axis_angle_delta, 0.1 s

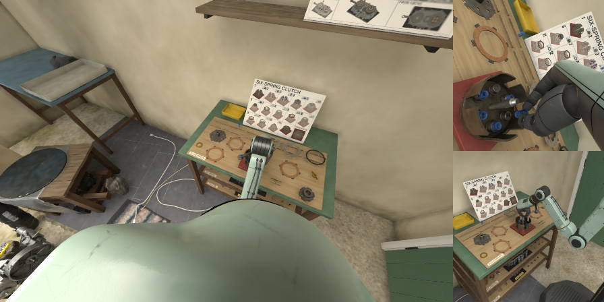R 560 47 100, 15 -31 -94, 90 44 0, 0, tips 19 43 149, 22 69 150, 8 53 78, -13 50 69. Base. Camera 58 21 767, 53 25 -81, 43 -90 0

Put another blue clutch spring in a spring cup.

position: 0.0 0.0 -1.7; rotation: 0.16 -0.97 0.20 0.2; thumb: 0.1 0.6 -0.1; index: 0.1 -0.7 -0.2; middle: 0.0 -0.1 0.1; ring: 0.0 0.0 0.1
base: 0.0 0.0 0.0
